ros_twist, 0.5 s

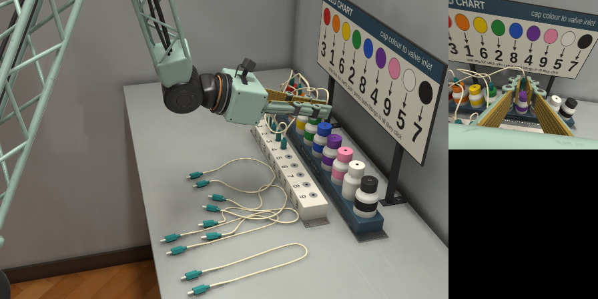R 441 -744 1054, 1 -96 -29, -100 -1 0, 14. Base. Camera -559 -277 1630, 82 -19 -54, -24 -97 -1

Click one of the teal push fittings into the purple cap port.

twist: {linear: {x: -0.019, y: -0.043, z: -0.051}, angular: {x: -0.19, y: -0.02, z: -0.01}}
gripper: {position: 0.000}
cmd_vel: {linear: {x: 0.000, y: 0.000}, angular: {z: 0.000}}
